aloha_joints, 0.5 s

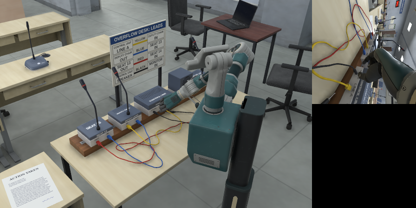R joints 21 111 -63 118 30 13 -7, 410 -406 112, 63 -24 -74, 35 94 -1, 17, tips 15 24 124, 15 70 125, 7 43 74, -10 40 66, -21 40 59. Torso joints 649. Base. Camera -131 993 1128, 32 -77 -55, -92 -39 0
[0.374, 1.934, -1.099, 2.062, 0.528, 0.231, -0.114, 0.18, 0.015, 0.024, 0.124, 0.015, 0.070, 0.125, 0.007, 0.043, 0.074, -0.010, 0.040, 0.066, -0.021, 0.040, 0.059, 0.649, 0.000, 0.000, 0.000]

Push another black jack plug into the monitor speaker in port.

[0.119, 1.945, -0.959, 1.707, 0.219, 0.807, -0.015, 0.18, 0.015, 0.024, 0.124, 0.015, 0.069, 0.125, 0.007, 0.043, 0.074, -0.010, 0.040, 0.065, -0.021, 0.039, 0.059, 0.649, 0.000, 0.000, 0.001]
